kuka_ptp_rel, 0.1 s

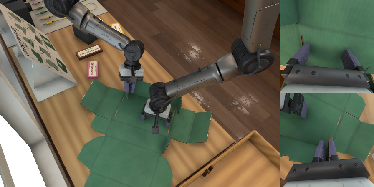R joints 6 26 -104 95 -26 -69 64, 73 -62 76, 40 12 -91, 71 -67 22, 12. L joints -21 14 -45 84 -6 -60 66, 101 100 15, 0 0 -100, 28 -96 0, 93. Torso joints 732. Base. Camera 551 313 858, -50 -33 -80, -57 82 2

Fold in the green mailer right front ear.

R: PTP_REL {A1 1.23, A2 -1.38, A3 -2.95, A4 -1.15, A5 0.47, A6 -0.74, A7 -6.65}
R: GRIP(12.0)
L: PTP_REL {A1 0.04, A2 -0.06, A3 -0.01, A4 -0.22, A5 -0.02, A6 0.14, A7 0.02}
L: GRIP(93.5)
